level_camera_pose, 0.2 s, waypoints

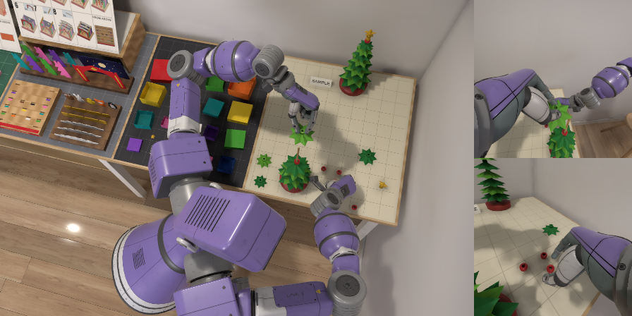R 228 1405 455, -16 89 42, 94 0 34, 22, tips 15 21 125, 15 73 125, 6 44 74, -10 40 66. L 102 1108 516, -4 82 -56, -100 0 8, 3, tips 16 -33 124, 17 -57 126, 7 -45 63, -10 -44 55. Base. Camera 1437, -7 93 36, 100 8 0
R557851364484589542594500534022t500500500i500500500m500500500r500500500 L526777379496582444400500508003t500500500i500500500m500500500r500500500 B500500500

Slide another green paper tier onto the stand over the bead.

R557851364484589542594500534021t500501499 L523778371496582443400500508000t501488497i501512495 B500500499
